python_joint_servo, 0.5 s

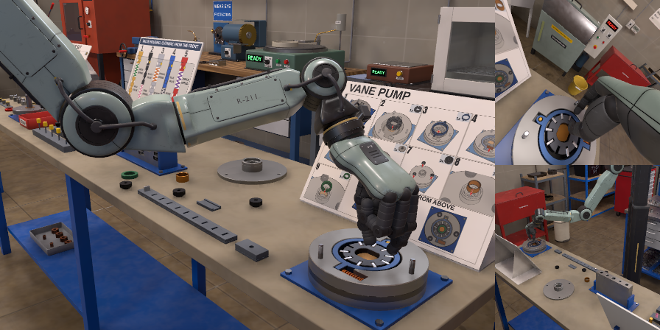R joints -20 30 73 -33 -85 61, 727 129 84, 1 0 -100, 73 -68 1, 9, tips 19 36 149, 21 76 150, 8 53 81, -13 50 75. Torso joints 693. Base. Camera 622 -575 430, -14 94 -31, 99 15 0
arm.servo_j([-0.353, 0.522, 1.274, -0.573, -1.477, 1.063])
arm.gripper.move(0.009)
arm.move_thumb(0.019, 0.036, 0.149)
arm.move_index(0.021, 0.076, 0.150)
arm.move_middle(0.008, 0.053, 0.081)
arm.move_ring(-0.013, 0.050, 0.075)
torso.move(0.693)
base.move(0.000, 0.000, 0.000)

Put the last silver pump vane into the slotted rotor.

arm.servo_j([-0.476, 0.323, 1.674, -0.503, -1.571, 0.821])
arm.gripper.move(0.008)
arm.move_middle(0.008, 0.050, 0.087)
arm.move_ring(-0.013, 0.048, 0.079)
